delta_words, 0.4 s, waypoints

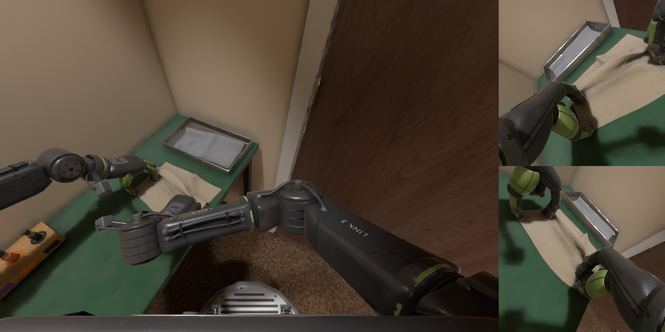R -182 540 230, -1 100 6, 19 -6 98, 4, tips 15 41 122, 23 58 124, 6 61 124, -10 40 62, -21 39 57. L -334 538 348, 0 100 0, -59 0 -81, 50, tips 15 -15 125, 24 -79 125, 6 -80 125, -10 -40 66, -21 -39 60. Base. Head 0 52. Camera 553, 0 79 62, 100 0 0

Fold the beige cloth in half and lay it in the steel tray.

R right 1 down 3 away 2 tipaway 0 close 4t501508497i500496499m500497499r500501495l500501495 L down 2 tipaway 0 open 1t500500500i500500500m500498500r500500500l500500500 B500500500 E499500
